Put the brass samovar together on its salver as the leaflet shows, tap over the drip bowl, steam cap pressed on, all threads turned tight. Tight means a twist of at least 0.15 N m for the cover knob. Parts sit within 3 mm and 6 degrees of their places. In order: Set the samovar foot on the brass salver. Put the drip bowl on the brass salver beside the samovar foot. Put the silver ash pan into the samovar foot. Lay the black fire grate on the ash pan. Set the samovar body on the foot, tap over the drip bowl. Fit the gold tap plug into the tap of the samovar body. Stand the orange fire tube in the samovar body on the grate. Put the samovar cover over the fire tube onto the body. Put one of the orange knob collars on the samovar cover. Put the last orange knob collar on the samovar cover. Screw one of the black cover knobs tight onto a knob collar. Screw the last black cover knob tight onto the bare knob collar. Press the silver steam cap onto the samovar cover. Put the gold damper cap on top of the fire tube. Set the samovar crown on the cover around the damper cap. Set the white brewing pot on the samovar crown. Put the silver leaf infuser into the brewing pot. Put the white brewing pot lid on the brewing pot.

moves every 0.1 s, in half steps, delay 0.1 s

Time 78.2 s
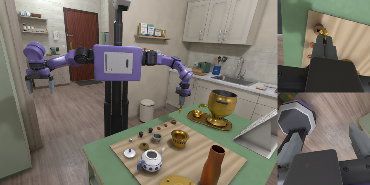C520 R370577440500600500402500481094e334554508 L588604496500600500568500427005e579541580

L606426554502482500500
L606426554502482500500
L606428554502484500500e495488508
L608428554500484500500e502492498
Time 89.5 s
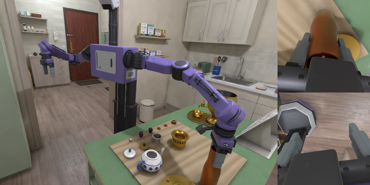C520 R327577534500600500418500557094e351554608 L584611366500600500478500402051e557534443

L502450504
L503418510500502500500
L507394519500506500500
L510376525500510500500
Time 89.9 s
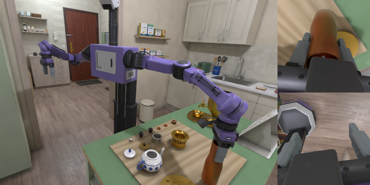C520 R327577533500600500418500557094e351554607 L584600367500600500477500403051e561534447

L512372527500514500500
L514370529500514500500
L514370529500516500500
L514370529500514500500
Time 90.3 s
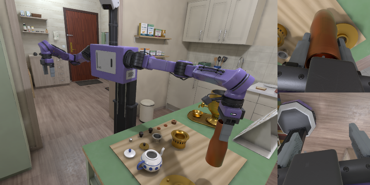C520 R327577533500600500418500557094e351554607 L587578372500600500469500405051e564533452

L514370529500516500500
L514370529500516500500
L512388527500514500500
L507418519
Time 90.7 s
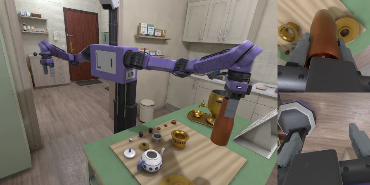C520 R327577534500600500418500557094e351554607 L589556377500600500461500408051e563531451

L503446512500506500500
L501460508
L503464508500504500500
L503466508
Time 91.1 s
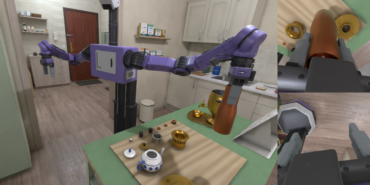C520 R327577533500600500418500557094e351554607 L590548379500600500459500409051e562529449

L503466508
L500470506500502500500
hold
L498488502
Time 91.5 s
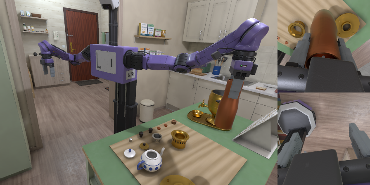C520 R327577534500600500418500557094e351554607 L591543380500600500457500410051e562525450

hold
hold
hold
L500498502 B500500501
B500500508
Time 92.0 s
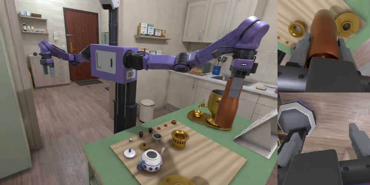C520 R327577534500600500418500557094e351554607 L591543380500600500457500410051e562525450

B500500520
R500500500 L502498502 B500500534
B500500546
R502498498 L504500504 B500500556
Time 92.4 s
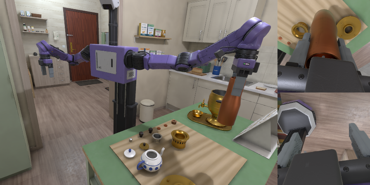C520 R327577525500600500414500551094e345554598 L600543388500600500463500407051e569525458

L504498504 B500500566
B500500573
L500496504 B500500578
L500498504 B500500580
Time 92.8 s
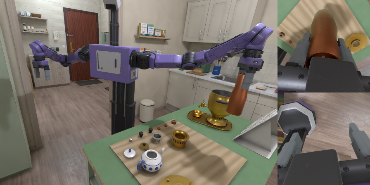C520 R333576499500600500406500534094e335553574 L627543418500600500481500402051e583525482

R500502500 B500500582
B500500581
B500500578
B500500572
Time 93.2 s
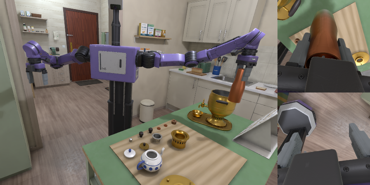C520 R345577471500600500401500511094e331553544 L650543460500600500504500400051e593525511

R498500502 B500500564
L496496500 B500500555
R496500502 L496496498 B500500544
B500500533
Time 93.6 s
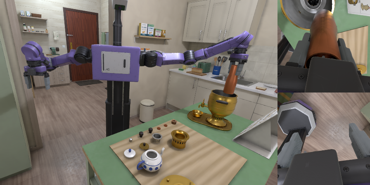C520 R359577452500600500400500494094e332553523 L661543494500600500522500402051e596525533

L496498496 B500500520
L496498496
R496502502 L496498496
hold
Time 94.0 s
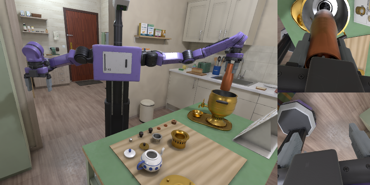C520 R363577447500600500401500489094e332554518 L663543504500600500527500404051e596525538

hold
hold
hold
L498498500
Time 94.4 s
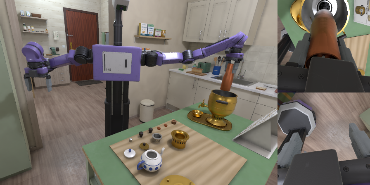C520 R363577447500600500401500489094e332554519 L663543503500600500527500404051e596525538

hold
hold
R498500500
hold
hold
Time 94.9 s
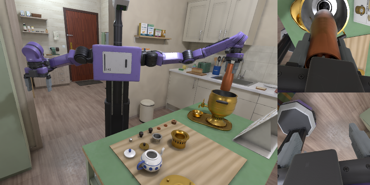C520 R363577447500600500401500489094e332554519 L663543503500600500527500404051e596525538

L498512500
L498530500
L498560500
L500586502
L500610502
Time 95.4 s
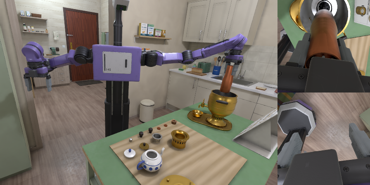C520 R363577447500600500401500489094e332554519 L663550503500600500527500404051e595526543

L500618502
L498610502
L498594502
L498572502
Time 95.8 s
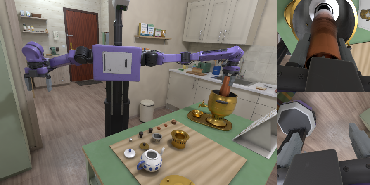C520 R363577447500600500401500489094e332554519 L663570503500600500527500404051e593527549

L498552500
L498534500
L498520500
hold
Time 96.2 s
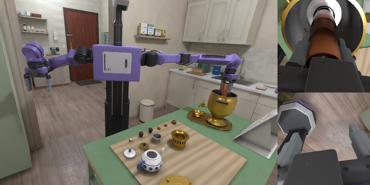C520 R363577447500600500401500489094e332554519 L663579503500600500527500404051e593528550

hold
hold
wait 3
L496496500
hold
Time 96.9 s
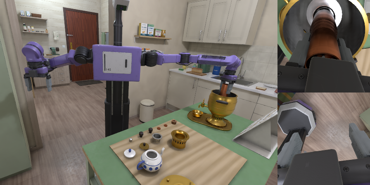C520 R363577447500600500401500489094e332554519 L663580503500600500527500404051e593528550

hold
hold
L500510502
L502524502500500498500
L502536502
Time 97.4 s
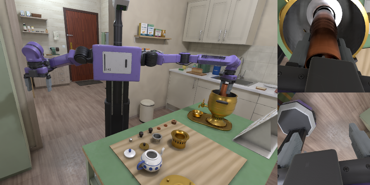C520 R363577447500600500401500489094e332554519 L663581503500600500527500404051e593528550

L500538500
L498532500
L498522500
hold
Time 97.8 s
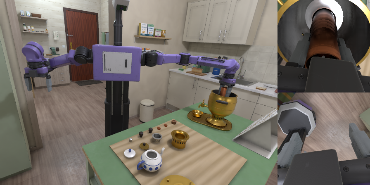C520 R363577447500600500401500489094e332554519 L663588503500600500527500404051e593529550

hold
hold
L498498500500500500519
hold
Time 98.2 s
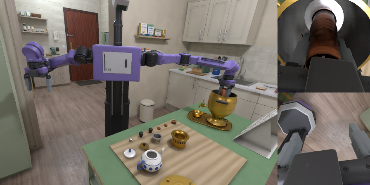C520 R363577447500600500401500489094e332554519 L663589503501600500527500404053e593529550

hold
hold
hold
L500488500
L500470500
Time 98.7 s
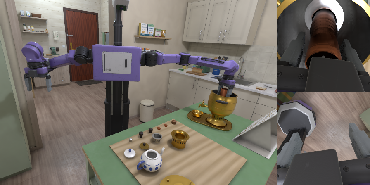C520 R363577447500600500401500489094e332554519 L663589503501600500527500404070e593529550

L500444500
L500424502
L500414502
L500418502
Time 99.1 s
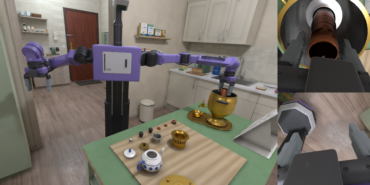C520 R363577447500600500401500489094e332554519 L663579503501600500527500404070e593528550

L500438500
L500458500
hold
hold
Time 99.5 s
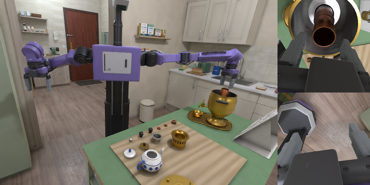C520 R363577447500600500401500489094e332554519 L663569503501600500527500404070e593527549

L500498500
hold
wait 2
B500500494
B500500484
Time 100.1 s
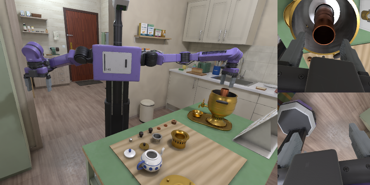C520 R363577447500600500401500489094e332554519 L663568503501600500527500404070e594527548

B500500471
L496500496 B500500459
R498502502 B500500448
L496498496 B500500439
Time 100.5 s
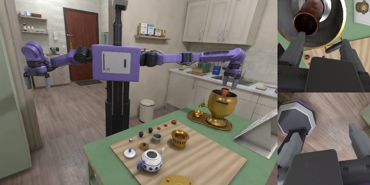C520 R355577456500600500400500498094e331554533 L659568485500600500518500402070e594527534

R498500502 L498498498 B500500432
B500500425
R498500502 L500500498 B500500420
B500500417
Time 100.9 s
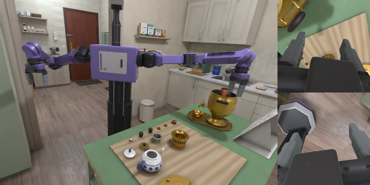C520 R341577479500600500402500518094e333554560 L644568447500600500498500400070e590527506

B500500417
B500500417
B500500420
B500500424
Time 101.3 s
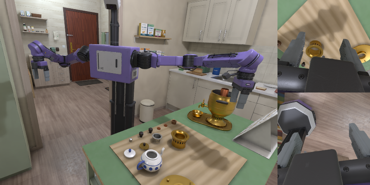C520 R330577509500600500408500540094e342554590 L617568406501600500475500403070e579527477

B500500431
B500500438
B500500447
R500498498 L502500502 B501500457
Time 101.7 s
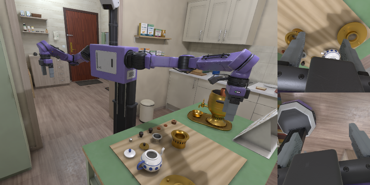C520 R327577535500600500418500557094e353554610 L589568379501600500457500410070e566527457

B501500468
L502500502 B500500481
R500500498 L502500500
R502500498 L506500502
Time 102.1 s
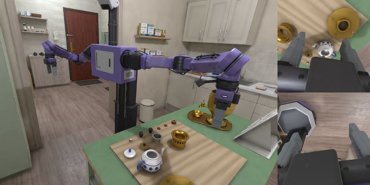C520 R327577545500600500423500563094e357554617 L576568369501600500450500414070e561527451

hold
hold
hold
hold
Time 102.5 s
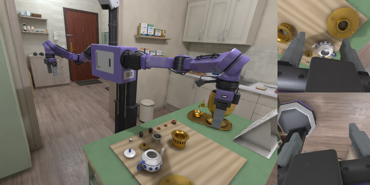C520 R327577545500600500423500563094e357554617 L577568369500600500450500414070e561527451

hold
hold
L494516496500504500524
L485534491500508500500
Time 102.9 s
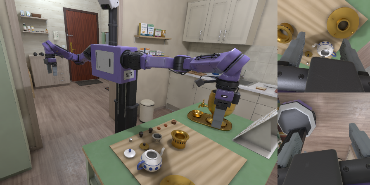C520 R327577545500600500423500563094e357554616 L577568370500600500450500413070e561527451

L471562482500520500500
L462582475500534500500
L456598471500544500500
L454604469500548500500
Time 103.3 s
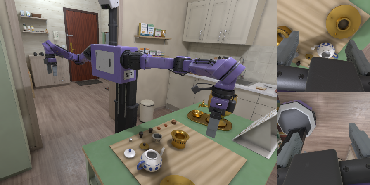C520 R327577545500600500423500563094e357554616 L572579367501600500439500421094e560529449

L454606469500550500500
L454606469500550500500
L452604468500550500500
L452604468498548502500
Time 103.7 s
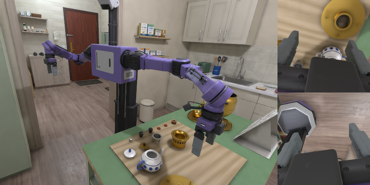C520 R327577545500600500423500563094e357554617 L564597361501600501418501442094e556531443

L452604468498548502500
L454606471498548500500
L456600471500546500500
L460592473500542500500
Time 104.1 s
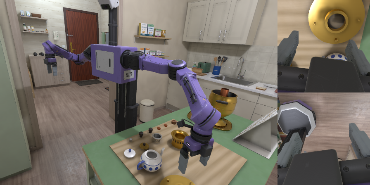C520 R327577545500600500423500563094e357554617 L556615356500600500405500468094e548535434

L468576478498532500500
L477562484498522500500
L487542491
L492526495
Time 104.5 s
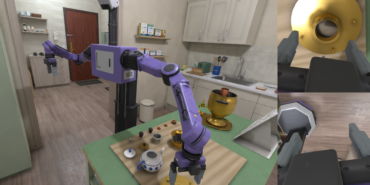C520 R327577545500600500423500563094e357554617 L551628353500600500401500486094e540539428

L498514498
hold
hold
hold
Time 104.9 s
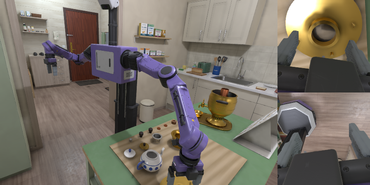C520 R327577545500600500423500563094e357554617 L550631352500600500401500486094e539540427

hold
hold
hold
L500500498
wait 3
